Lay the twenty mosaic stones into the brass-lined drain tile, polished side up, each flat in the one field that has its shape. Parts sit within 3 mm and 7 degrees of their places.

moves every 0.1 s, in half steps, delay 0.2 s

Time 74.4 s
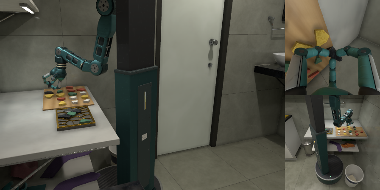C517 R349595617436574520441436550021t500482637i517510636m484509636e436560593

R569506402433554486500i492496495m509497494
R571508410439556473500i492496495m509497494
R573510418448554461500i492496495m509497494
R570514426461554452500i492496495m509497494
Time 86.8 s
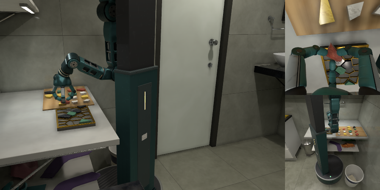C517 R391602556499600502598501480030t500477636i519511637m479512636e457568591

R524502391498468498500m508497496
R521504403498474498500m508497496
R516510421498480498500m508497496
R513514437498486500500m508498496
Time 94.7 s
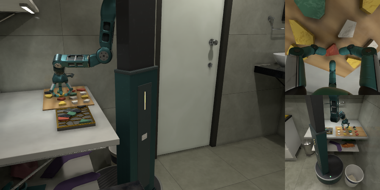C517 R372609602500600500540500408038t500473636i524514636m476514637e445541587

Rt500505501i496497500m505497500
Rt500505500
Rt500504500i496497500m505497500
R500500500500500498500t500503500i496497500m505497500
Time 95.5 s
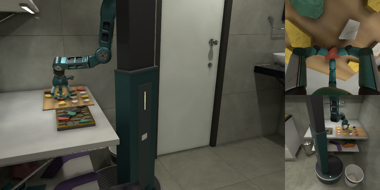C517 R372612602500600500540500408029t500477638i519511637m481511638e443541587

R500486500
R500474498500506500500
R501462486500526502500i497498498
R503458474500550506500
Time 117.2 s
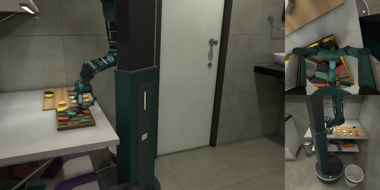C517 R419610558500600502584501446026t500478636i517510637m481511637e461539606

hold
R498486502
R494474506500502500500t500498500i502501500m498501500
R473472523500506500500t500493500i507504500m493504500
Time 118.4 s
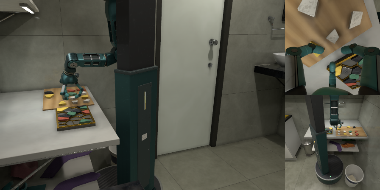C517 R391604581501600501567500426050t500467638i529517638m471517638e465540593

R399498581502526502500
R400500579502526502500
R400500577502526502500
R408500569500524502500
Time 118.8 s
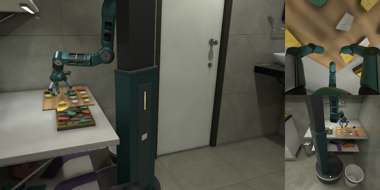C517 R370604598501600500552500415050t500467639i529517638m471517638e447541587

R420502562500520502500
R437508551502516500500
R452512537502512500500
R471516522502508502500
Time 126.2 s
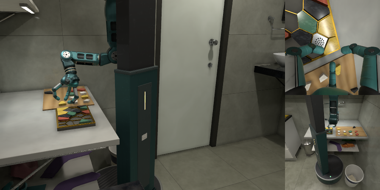C517 R392600556466592480411475537050t500467638i529517637m471516637e458541589

R480500613559432521500
R480500613561432511500
R480502613562432499500
R478504609559434487500
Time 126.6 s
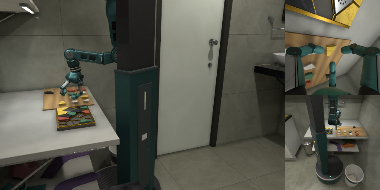C517 R388599579455589491414454478050t500467638i529517637m471516637e464540589

R476506601545438474500
R477510593532440464500
R479514585518444457500
R480516579509446454500
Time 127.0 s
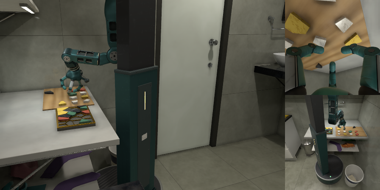C517 R385600602468595504434481428050t500467638i529517637m471516637e459541588

R482514577502448462500
R484514575499448474500
R486514567501452486500
R489516553502462494500
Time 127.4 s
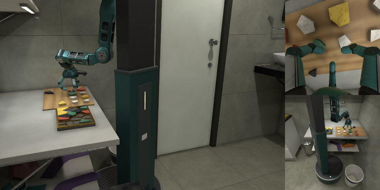C517 R382603619496600500465499406050t500467638i529517637m471517637e444541589

R492518532502476500500
R495516516500488502500
R498510506
hold
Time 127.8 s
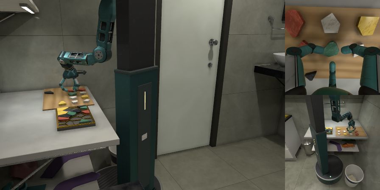C517 R381607629500600500488500401050t500467638i529517637m471516637e441540591

hold
hold
R498510498
R498522500502502500500
R498522500
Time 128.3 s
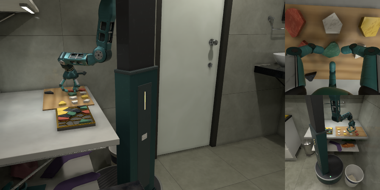C517 R381608629500600500489500401050t500467638i529517637m471517637e441540591

R500514500t500503499i497498499m502499499
R500508500t500505499i495497499m504497499
hold
Ri495497500m504498500
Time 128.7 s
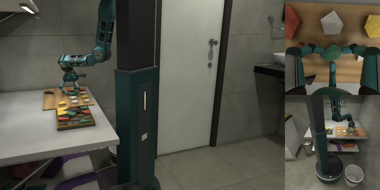C517 R380612629500600500488500401049t500467638i528516637m472516637e440540591

Rt500496501i500500499m505497500
Rt500504499i498499499m502499499
Rt500507498i495497497m504497497
hold
R500498500m505497497
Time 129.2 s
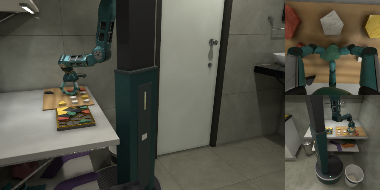C517 R380612629500600501488501401041t500470637i525514636m476514637e440540591

R500488500t500508497i494496497m506497497
R502474496500504500500t500508496i493496496m507496496
R507460476500518502500i492496496
R517452451500532506500
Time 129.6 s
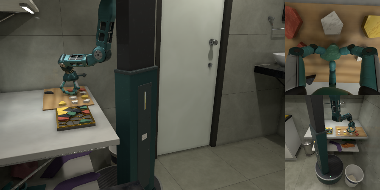C517 R380610629500600500488500401041t500471638i525514636m476514637e440540591

R526458425503548518500t500509495i492496496
R533470412506558532500i492496496
R535480412502558544500i492496496
R535484416493556548500i492496496
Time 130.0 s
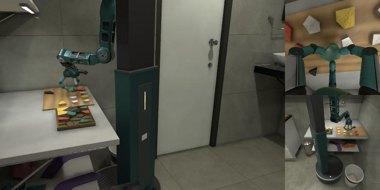C517 R384602617490599504461500408041t500471638i525514636m476514637e446541589

R535488414480556543500
R535492406466558536500
R538496396451562523500
R540498386439566509500
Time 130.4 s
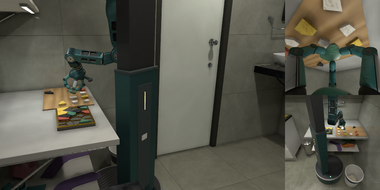C517 R391598598461592507430476433041t500471638i525514636m476514637e464540588

R541498382434568496500
R539500382435566486500i492497496m507497496
R539502382439566473500i492497496m507497496
R536504386448566463500i492497496m507497496
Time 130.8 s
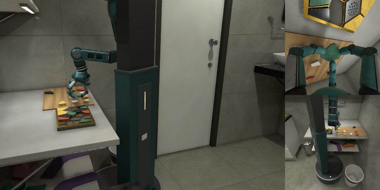C517 R399597574455589491412455489041t500471638i525514636m476514637e473538592

R532506396466562456500i492497496m507497496
R527510405483556453500i492497496m507497497
R523512413501552454500i491497496m507497497
R522514421512548457500i491497496m507497497
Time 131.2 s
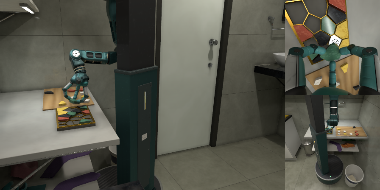C517 R406599550472594481411483543041t500471638i525514636m476514637e469539594

R522512425516548465500i491497496m507497497
R522512427515548475500i491498496m508497497
R522514433511544485500i491498496m508497497
R519516443504538492500i491498497m508497497
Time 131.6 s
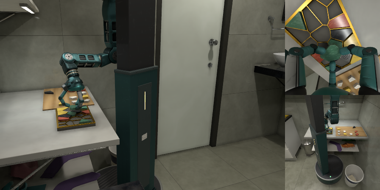C517 R412602534495600496430500572041t500471638i525514636m475514637e456541590

R512516463500526498500i491498496m508497496
R507516482498512500500i491498496m508497496
R502510494i491498496m508498496
R500504498498502500500i491498496m508498496
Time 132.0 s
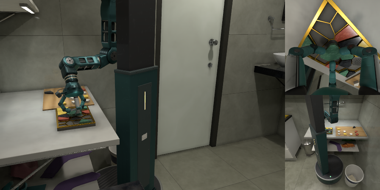C517 R415606524500600501449499586041t500471638i525514637m476514637e451541586

Ri491498496m508498496
Ri491498496m508498496
Ri491498496m508498496
R500506502498500502500i491498496m508498496
R500512502498502502500i491498496m508498496
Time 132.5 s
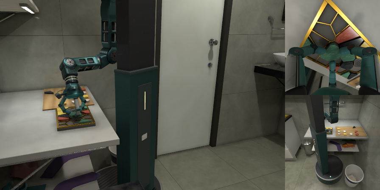C517 R415606524500600500450500586041t500471638i525514637m476514637e451541587

R502514502498502500500i491498496m508498496
R502514502i491498496m508498496
R502512502i491498496m508498496
R500506500t500507496i493499497m506498497
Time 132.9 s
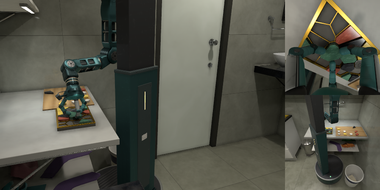C517 R415609524500600499450501587041t500471638i525514637m476514637e452541587

R500502500t500502499i498499499m502499499
R500502500t500499500i501500500m499500500
R500500500t500498500i501501500m499501500
R500498500t500497500i502501500m498501500
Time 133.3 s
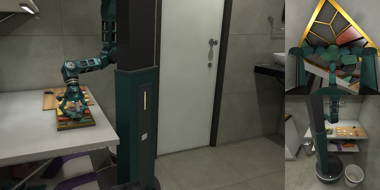C517 R415610524499600499450501587041t500471638i524514636m475514637e452541587

Rt500497500i503502501m497502500
R500498500t500498499
Ri502501500
Rt500500499
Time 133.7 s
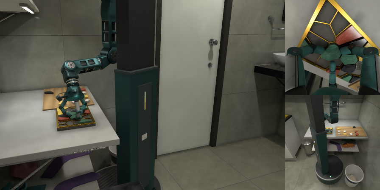C517 R415610524500600499450501587046t500468638i526515637m473515637e452541587

R500498500m500500499
R500488500
R498478506500496500500t500502500i499499500m501499499
R490472528498478502500t500502499i497498499m502499499
R483474551496458506500t500501500i499499500m501500500
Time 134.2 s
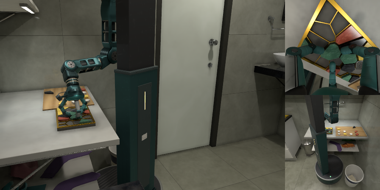C517 R415609524500600499450501587048t500468637i528516636m472516637e452541587

R478478569489448515500i498499499m502499499
R476484577483446525500i501500500m500500501
R478486577482446533500i498499499m502499499
R480488575488448539500i501500501m499500501
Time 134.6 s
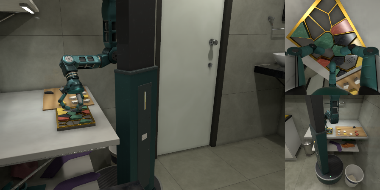C517 R412603534495600493430501571045t500469636i526515636m474515636e455541590

R478490581500448544500
R475492591512446545500
R474496603530440538500
R474498613544436532500
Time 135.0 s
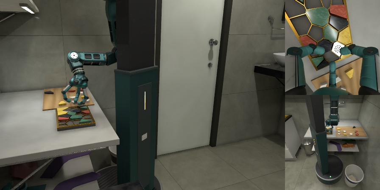C517 R407600550473594478409484539044t500469637i526515636m474515636e468539593

R474500617555436525500
R477500621561438517500
R479500621562438507500
R479502619560438497500
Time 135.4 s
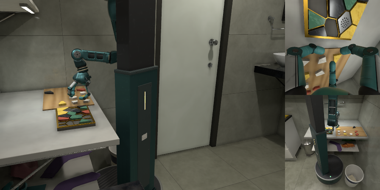C517 R401599573460591487410458487045t500469637i526515637m473515637e473538592

R482504611551440485500
R486506601540444472500
R489510590524448461500
R489512584512450459500
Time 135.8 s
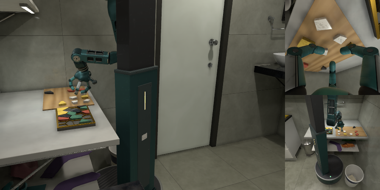C517 R398600599463593505428475435045t500469637i526515637m473515637e472539589

R492512582502448460500
R494512582496446466500
R497510584497444478500
R500510578501446488500
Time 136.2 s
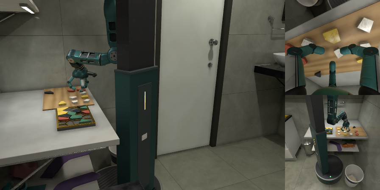C517 R397602617489599503455498411045t500469637i526515637m473515637e460541586

R500512566502452496500
R499514552502460500500
R498518534502474500500
R497518516502488500500
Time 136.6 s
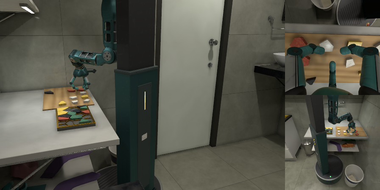C517 R397605633500600499492499400045t500469637i526515637m473515637e454541586

R500512504
R500504502502498502500
hold
hold
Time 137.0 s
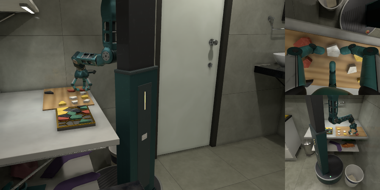C517 R397608637501600499504499400045t500469637i526515637m473515637e453541587

R500510500
R500520500
R500520500
R500514500t500501500i497498500m503498500
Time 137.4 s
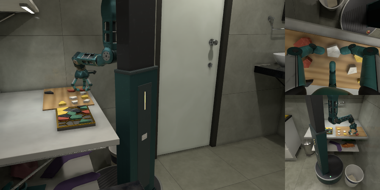C517 R397609637500600500505500400045t500469637i526515637m473515637e454541586

R500508500t500504500i495497500m505497500
Rt500505500
Rt500506500i495497500m505497500
Ri500500499m500500499
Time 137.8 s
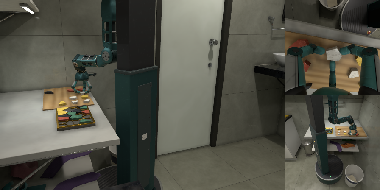C517 R397612637500600500505500400041t500470637i524514637m476514637e453541587

Rt500500499i498499498m502499498
Rt500501498i495497497m505497497
Ri494497497m506497497
R500498500t500502499
R500488500
R500476496500504500500t500502499
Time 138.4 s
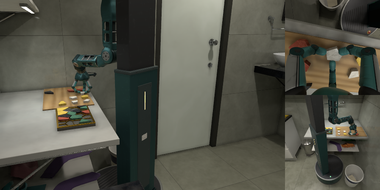C517 R397612637500600500505500400036t500474636i523513636m477513636e453541587

R501462480500518500500t500503498i494497497m506497497
R502454458500534500500i493496497m507496497
R502462434502552504500t500504498i492496496m508496496
R502474418503564510500
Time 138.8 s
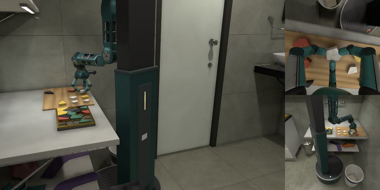C517 R397607636500600500499500400036t500474636i522513636m478513636e454541586

R505484416505564522500
R506486422506558534500
R510488426502552542500
R512488427494550542500
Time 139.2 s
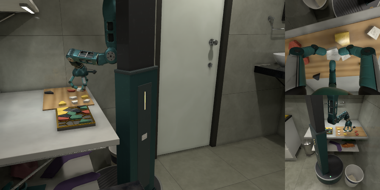C517 R397601620491599505458501409036t500474636i522513636m478513637e459541586

R513490417480554537500
R513494407466558532500
R516498395453564521500
R520500387441566509500
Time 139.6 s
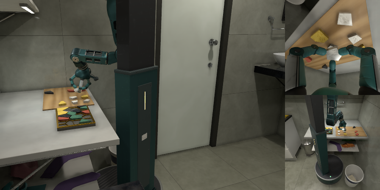C517 R399598603466593511429481432036t500474636i522513636m478513637e472539588

R524500383436566496500
R529500381435566488500
R530500383441568479500
R532502390448568469500
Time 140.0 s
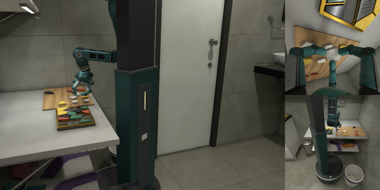C517 R403598580458591495410458485036t500474636i522513636m478513637e476538592

R529504401464562462500
R525508415480556459500
R522510427498550458500
R522512435510546460500
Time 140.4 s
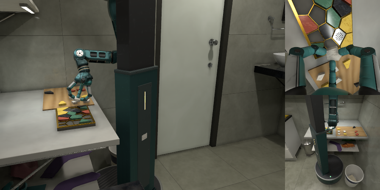C517 R410599556470594481411480542036t500474636i522513636m478513637e474538594

R519514441514544467500
R519514447515542475500
R519514453511538483500
R516516459504534492500
